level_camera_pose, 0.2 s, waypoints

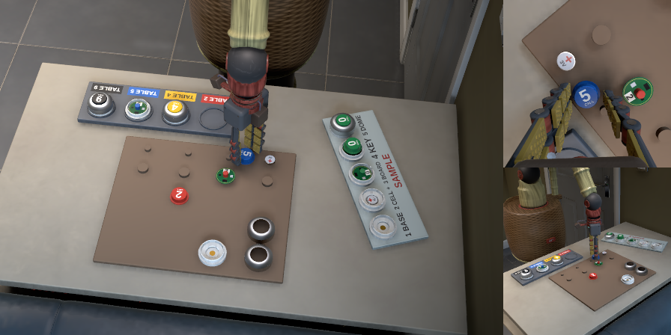R 16 1388 1073, 0 100 0, -64 0 -77, 45. Base. Camera 1426, 2 80 59, 100 -2 0
R504847518500600500436500423045 B500500500

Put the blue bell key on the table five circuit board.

R504847518500600500438500422025 B501500500
